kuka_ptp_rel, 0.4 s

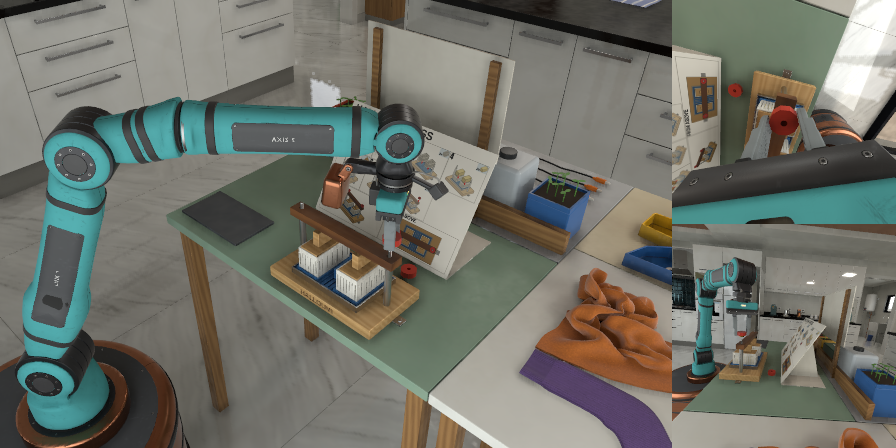R joints 26 16 76 0 88 -165, 741 -336 206, 0 0 -100, -66 -75 0, 37. Camera 242 -1135 913, 35 73 -59, 90 -43 0

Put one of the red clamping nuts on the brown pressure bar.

PTP_REL {A1 -0.06, A2 -0.01, A3 0.32, A4 -0.08, A5 -0.28, A6 -0.12}
GRIP(26.9)
